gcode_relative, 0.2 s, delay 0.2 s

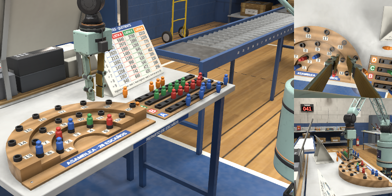R 688 496 958, 0 2 -100, 0 -100 -2, 34. Base. Camera -308 1374 1487, 59 -71 -39, -76 -64 0

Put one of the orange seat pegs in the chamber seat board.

G91 G1 X13.5 Y-44.4 Z-3.1
